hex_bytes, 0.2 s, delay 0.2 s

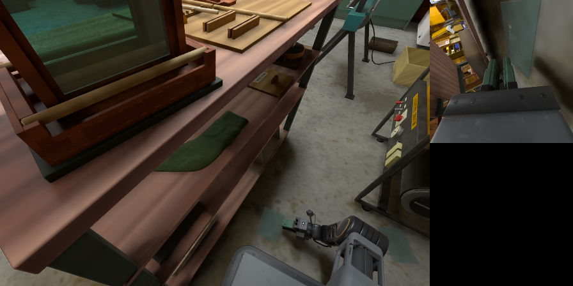R 341 969 340, -81 42 40, 37 91 -20, 12. Base. Head 28 48. Camera 1038, 0 74 67, 100 0 0

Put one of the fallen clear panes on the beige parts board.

7FB7A688163E7FE810412800800800800800
